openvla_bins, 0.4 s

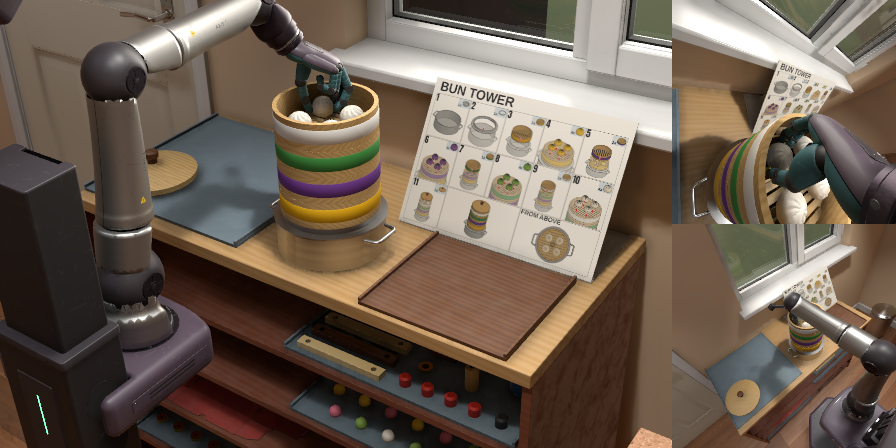R -24 -225 1854, 6 90 44, 99 -12 11, 35, tips 15 20 125, 24 71 125, 7 71 125, -10 42 59, -22 40 54. Base. Camera 1045, -5 -85 -52

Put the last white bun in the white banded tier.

128 128 128 128 128 128 55 128 127 128 128 128 128 128 128 128 128 128 128 128 128 128 128 128 128
